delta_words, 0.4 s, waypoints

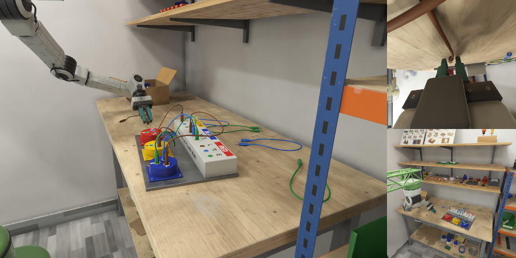R -223 368 1182, 33 68 -65, 89 1 46, 21. Base. Camera 387, 0 33 94, 100 1 0

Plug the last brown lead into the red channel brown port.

R right 1 tipnear 10 tipright 5 B500500500
